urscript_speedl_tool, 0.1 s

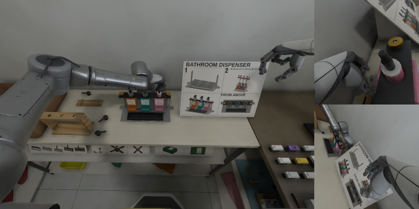R 422 326 409, 0 100 0, -55 0 83, 36, tips 14 24 134, 26 77 136, 7 77 135, -11 43 71. L 4 612 597, 0 100 -1, -72 -1 -69, 46, tips 14 -20 134, 25 -81 136, 6 -82 135, -11 -43 71. Base. Head 1 51. Camera 653, 0 78 63, 100 0 0

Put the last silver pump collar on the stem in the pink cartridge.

speedl(in_tool([0.000, 0.000, 0.000, 0.00, 0.00, 0.00]), a=5) # right
rq_move(165) # right
set_thumb([0.000, 0.000, 0.000]) # right
set_index([0.000, 0.000, 0.000]) # right
set_middle([0.000, 0.000, 0.000]) # right
set_ring([0.000, 0.000, 0.000]) # right
speedl(in_tool([0.002, 0.002, 0.002, 0.00, 0.00, 0.00]), a=5) # left
rq_move(143) # left
set_thumb([0.000, 0.000, 0.000]) # left
set_index([0.000, 0.000, 0.000]) # left
set_middle([0.000, 0.000, 0.000]) # left
set_ring([0.000, 0.000, 0.000]) # left
set_base([0.000, 0.000, 0.00])
set_head([0.00, 0.00])
